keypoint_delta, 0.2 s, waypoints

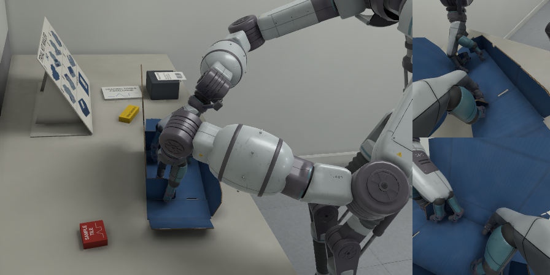R -26 750 1144, 4 97 -24, -99 1 -14, 48, tips 22 11 153, 22 105 154, 8 54 92. L -26 748 962, -10 98 -17, 19 -15 -97, 20, tips 21 -52 151, 31 -69 151, 6 -115 149. Base. Camera 772, 5 50 86, 99 -10 0

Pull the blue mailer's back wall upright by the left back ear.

R498526499500499501509501503t500501500i500499501m500500499 L494518500503500507509497478t500485494i499507498m500496502 B500500500
